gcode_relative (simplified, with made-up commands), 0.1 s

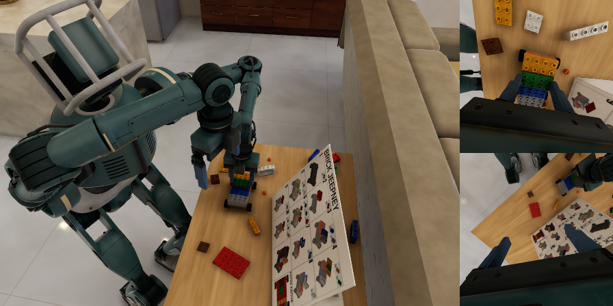R 414 13 403, 0 0 -100, 0 100 0, 110. L 324 241 73, 0 -1 -100, 93 36 0, 57. Base. Camera 723 -373 929, -42 58 -70, 83 56 -3

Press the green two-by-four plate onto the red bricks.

T2 G91 G1 X-0.2 Y-0.2 Z0.3 A0.0 B0.0 C0.0 S46.6
